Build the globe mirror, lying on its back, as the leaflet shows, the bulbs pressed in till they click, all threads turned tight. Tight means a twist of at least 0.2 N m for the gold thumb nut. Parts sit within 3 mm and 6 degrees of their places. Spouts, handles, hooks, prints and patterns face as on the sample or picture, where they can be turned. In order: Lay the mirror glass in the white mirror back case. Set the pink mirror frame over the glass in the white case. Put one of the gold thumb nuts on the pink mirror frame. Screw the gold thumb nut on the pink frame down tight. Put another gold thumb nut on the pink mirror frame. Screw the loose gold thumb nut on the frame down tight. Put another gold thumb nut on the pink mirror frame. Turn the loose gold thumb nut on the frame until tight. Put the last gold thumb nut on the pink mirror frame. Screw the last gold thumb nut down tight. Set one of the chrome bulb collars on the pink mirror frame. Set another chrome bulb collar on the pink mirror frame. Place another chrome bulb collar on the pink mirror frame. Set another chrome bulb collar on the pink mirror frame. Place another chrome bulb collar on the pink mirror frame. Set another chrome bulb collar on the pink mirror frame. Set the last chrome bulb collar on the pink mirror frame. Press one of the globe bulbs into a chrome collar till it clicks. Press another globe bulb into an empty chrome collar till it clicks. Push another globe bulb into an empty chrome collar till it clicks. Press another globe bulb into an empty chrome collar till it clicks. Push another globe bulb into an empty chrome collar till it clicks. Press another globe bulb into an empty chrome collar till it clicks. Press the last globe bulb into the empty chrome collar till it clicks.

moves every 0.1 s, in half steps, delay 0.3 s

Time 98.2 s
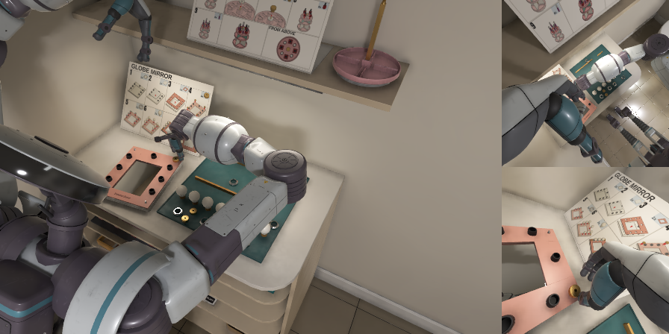C545 R433741514500600500464500593037t518529653i534586654m509586655e528668414 L419605470472574439445435447119t521514652i530370654m506370654e324605463

R501500479t503502500
R505500486t500503500
Rt499504500
hold
hold
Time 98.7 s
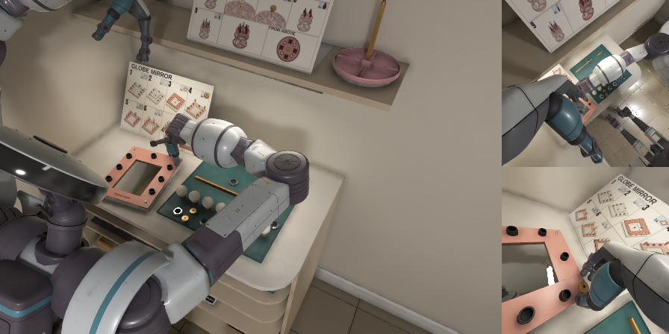C545 R431741509500600500464500593040t523526654i534586654m509586655e529668413 L419605470472574439445435447119t521514652i530370654m506370654e324605463

R486500510
R472500520
R470500520e471496524
R475500517t500504499
R483498521t499506499
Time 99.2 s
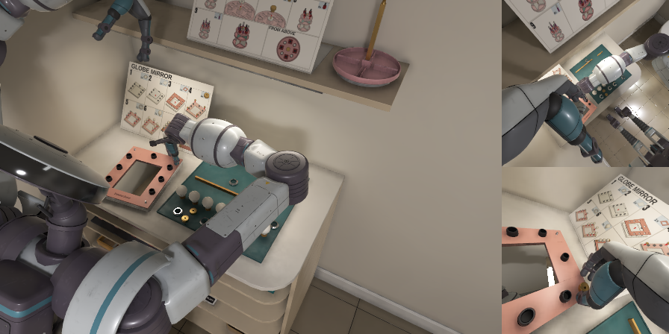C545 R429741510500600500464500593038t522528654i534586654m509586655e529668413 L419605470472574439445435447119t521514652i530370654m506370654e324605463

R488500524t498508498
R499500527t497509498
R507500527t497508498
R517500525t495505499
R521500519
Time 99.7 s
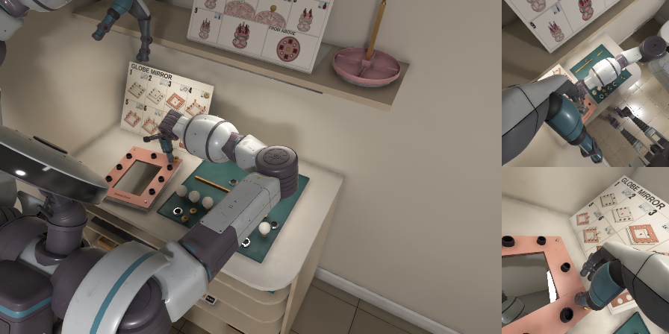C545 R424741515500600500464500593038t524528654i534586654m509586655e523668418 L419605470472574439445435447119t521514652i530370654m506370654e324605463

R523500510t497499500
R523500502t499497501e511494493
R523500494t500496501
R520500489t501496501
R516500483
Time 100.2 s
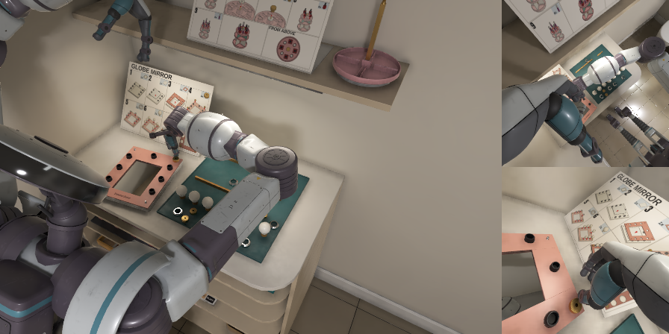C545 R428741519500600500464500593032t520534652i534586654m509586655e522669419 L419605470472574439445435447119t521514652i530370654m506370654e324605463

R513502478t502494501
R517502479t502493501
R521502484t503492501
R510500481
R495500474t500502500m500498500
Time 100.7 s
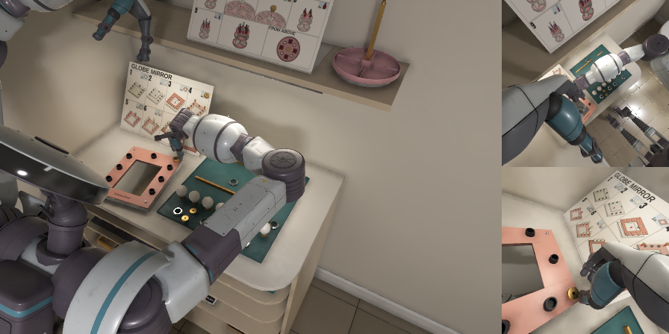C545 R433741516500600500464500593033t519533653i534586654m509586655e527668415 L419605470472574439445435447119t521514652i530370654m506370654e324606463

R482500472t500503500i500501501m500499500e503492497
R473500474t500507499i500499500m500497499e497492503
R480500485t500503500i500498500m500499500
Rt500503500m500498500
Rt500506499i499497499m500497499
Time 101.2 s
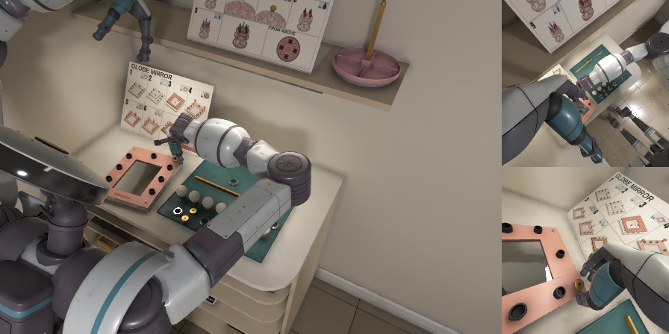C545 R433741510500600500464500593036t522530653i534587655m509585655e530668412 L419605470472574439445435447119t521514652i530370654m506370654e324606463

Rt499500500i500501500m500501500
R502500500500496500500i500500501m500501500
R502500500500476500500t499500500i500501500m500500501
R501502498500454500500t500505499i500498499m500497499e507496494
R502502500500442500500t501510498i500496499m500495499e505490495
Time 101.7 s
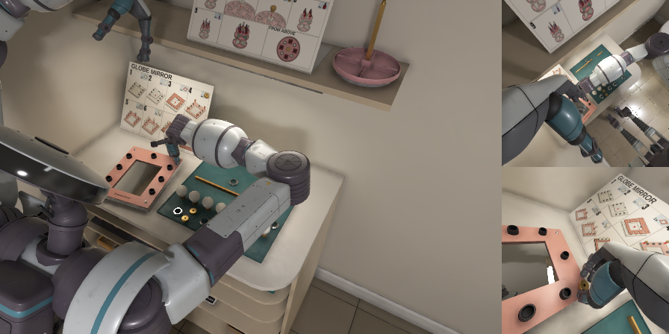C545 R431741508500600500463500593030t522534653i534584654m509583654e530668413 L419605470472574439445435447119t521514652i530370654m506370654e324606463

R500498502500440500500t500499500i500502500m500501500
R499496502500442502500i500500501
R499500502498438500500t499494501e487586507
R501502504498432500500t500497501
R500504502498444500500
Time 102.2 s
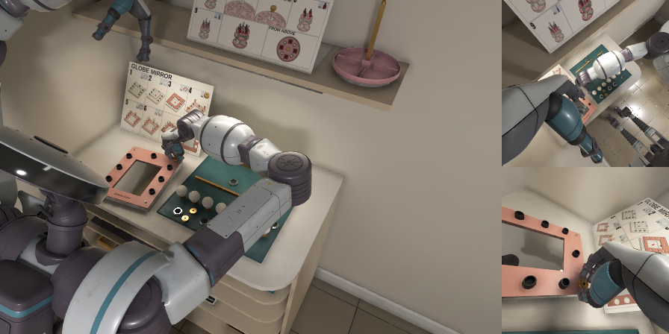C545 R432741508500600501427500568026t522536652i534584654m509581654e531668412 L419605470472574439445435447119t521514652i530370654m506370654e324605463

R500498502500472502500t500501500
Rt500501500
hold
hold
R500502498500502498500t500504500i500496500m500497500
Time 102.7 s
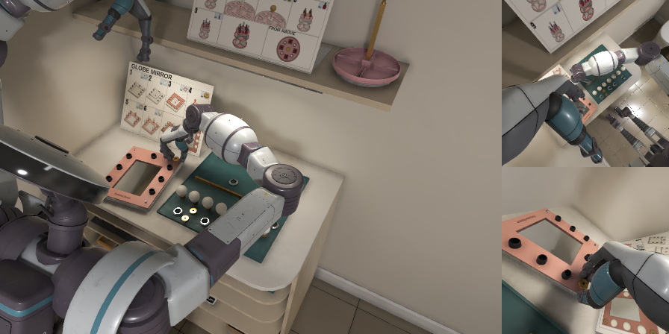C545 R432742509499600501405499532030t521533653i534583655m509583654e526683415 L419605471472574439445435447119t521514652i530370654m506370654e324605463

R500502498500506498500t500507500i500493500m500494500
R500500498498506499500t500510500i500490500m500491500
R500498498498508499500t500505500i500495500m500495500
R500500500500518500500t500499499i500500499m500495500
R500500500500530500500t501508498i499495499m500498499
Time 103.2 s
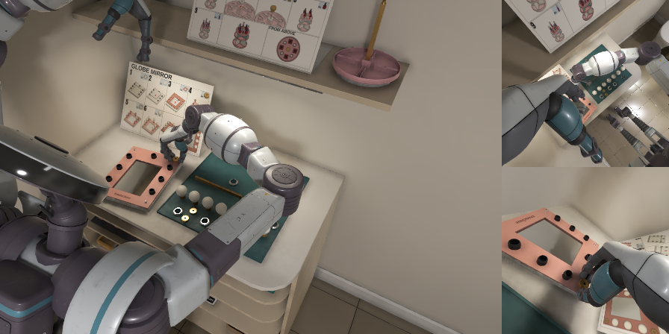C545 R431742508500600500406500534020t521538653i534578655m509579654e526682414 L419605470472574439445435447119t521514652i530370654m506370654e324605463

R500500498500542500500t503520494i498489497m499493497
R500500498500548500500t504531489i497483495m499488494
R500498498502550500500m499488494
R500500498502552500500t506531488i497483493m499486493
R500498498502552500500e505470497
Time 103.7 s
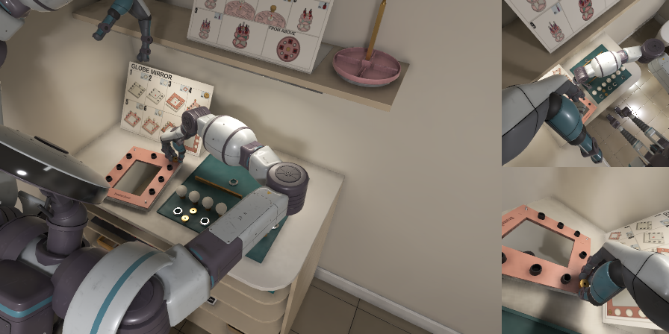C545 R432742508500600499418501557015t520540653i534576655m509575654e529679413 L419605470472574439445435447119t521514652i530370654m506370654e324605463

R500498498500550500500i497483494m500487494
R498498499500550500500t508530489
R498498500502552500500e492492508
R496498499502552500500
R496498499500550498500
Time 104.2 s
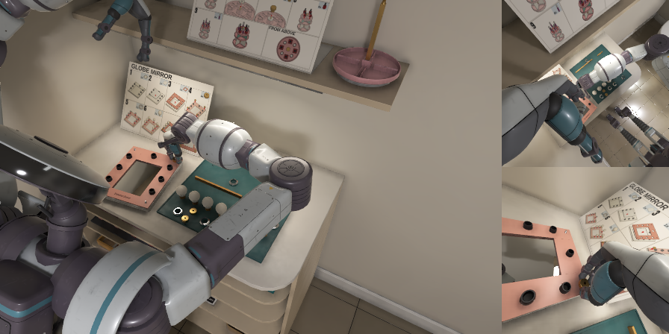C545 R432742508500600499453501588012t518542652i534576655m508573653e531672411 L419605470472574439445435447119t521514652i530370654m506370654e324605463

R496498501500550498500e474498521
R496498501500550500500i497481493m499490495
R496498501500552500500
R496498501500552498500e460498531
R496498501499552496500t510529489i495482493
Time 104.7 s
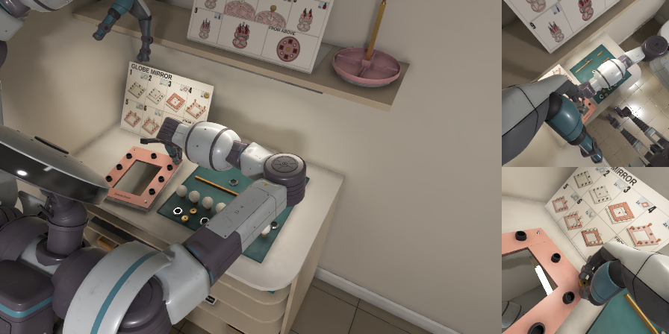C545 R432742507499600499499501600012t519542653i534576655m509573653e528672414 L419605470472574439445435447119t521514652i530370654m506370654e324605463

R498498500500552498500
R498498500500552498500t512529489i495482493e454502530
R498498500500552498500
R498498500500552498500
R498498500500550498500t514530488m500490496e453508527
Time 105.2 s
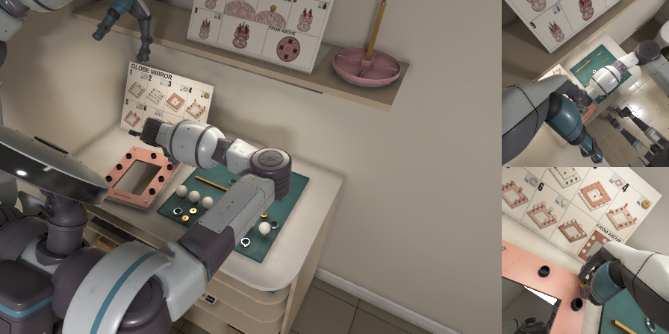C545 R431742507498600500545501589011t517542652i535576655m508572653e519673421 L419605470472574439445435447119t521514652i530370654m506370654e324606463

R498498500498538499500
R500498500498524499500
R500498500498518499500m500487494
R500498500500518498500
R500500500500496500500
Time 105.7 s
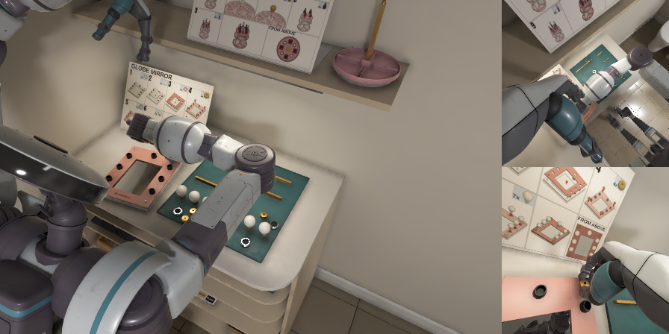C545 R431742507498600500576501565012t520543652i535575655m508575654e508675428 L419605470472574439445435447119t521514652i530370654m506370654e324605463

hold
hold
hold
hold
R500498500500514500500
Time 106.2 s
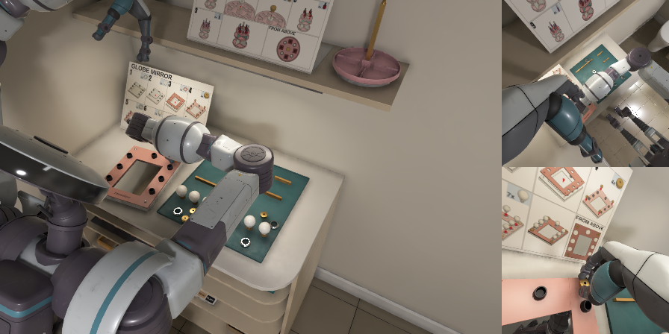C545 R431742507499600500578501563012t521542653i535575655m509575654e507676428 L419605470472574439445435447119t521514652i530370654m506370654e324605463

R500498500501528498500e474500513
R498498500501532498500e467482517
R498498500500530498500t511529488i495482493e467472517
R498498500500520498500
R500498500500510500500
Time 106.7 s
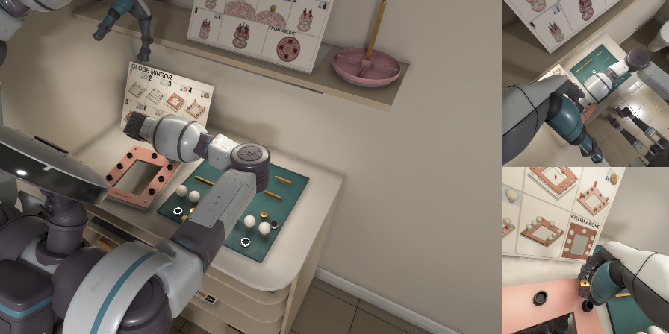C545 R431742507499600501585500553012t520543652i535575655m509576654e504676429 L419605470472574439445435447119t521514652i530370654m506370654e324605463

hold
hold
Rt513529488m499484493
Rt510522492i496486495m499488495
Rt503508498i499495499m500496499
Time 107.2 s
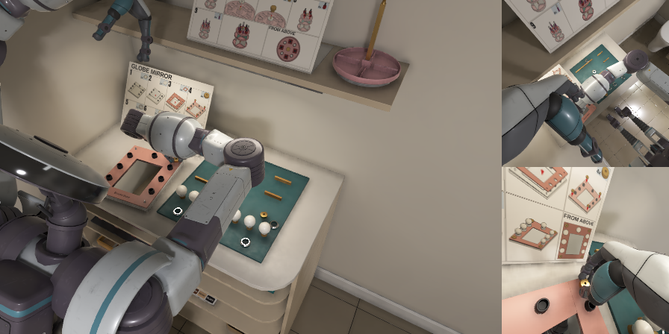C545 R431742507500600501590500543012t519542652i535574655m509576654e500673432 L419605470472574439445435447119t521514652i530370654m506370654e324605463

R500498502500500500500t500499500i500501500m501500500
Rm500501500
R500498500500502500500t501501500i499500500m500499500e495490503
R498488500i500499500m500499500e495468503
R501474498500500500500t501500499i500501499m500501499e500448500
R512464489500494500500t501495499i500506499m500505499e516452492
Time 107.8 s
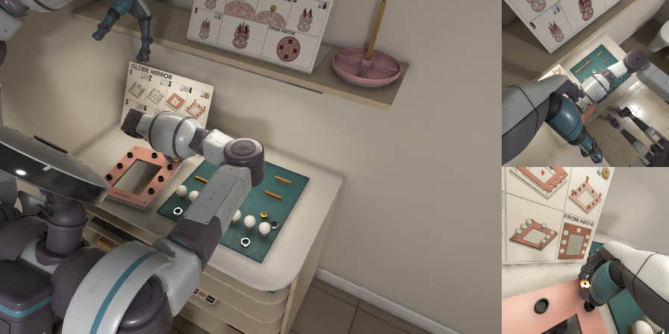C545 R431741508500600500590500543017t519540653i535576655m509578654e500673431 L419605470472574439445435447119t521514652i530370654m506370654e324605463

R527462478500486500500t501490500i499509500m500510500e542466479
R551472464500482500500t501490501i499508501e569474464
R568482451498482500500t501494501i499505500m500504500e585480451
R581492444498482500500e592482441
R584496441498482500500t501499500m500499500e598490431
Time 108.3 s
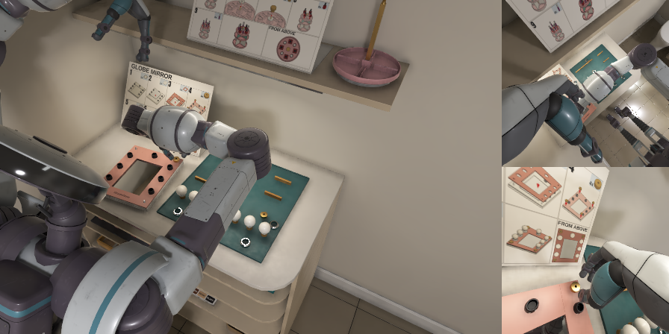C545 R434734505500600501587499549030t520534652i535583654m509585654e504663430 L419605470472574439445435447119t521514652i530370654m506370654e324605463

R585498437498482500500e598492423
R583498437500484500500e594494418
R583498439500484500500e589494413
R585502439498482500500e585494406
R586502441498482500500e580500401
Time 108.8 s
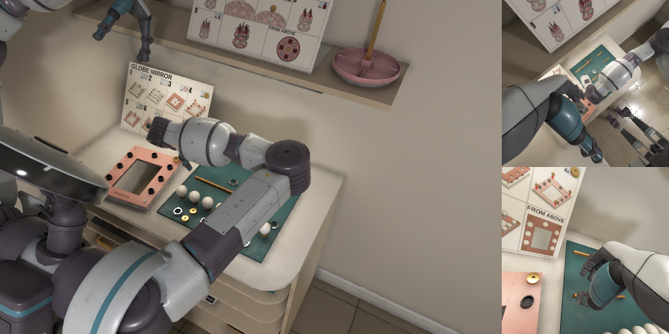C545 R456732489500600500577500563036t521530653i534586654m509586654e529659413 L419605470472574439445435447119t521514652i530370654m506370654e324605463

R583502439498482500500e574514396
R583504439498484500500e572516388
R586502441500484500500e563508385
R585506439500482500500e557510378
R583504439500482500500e550506373
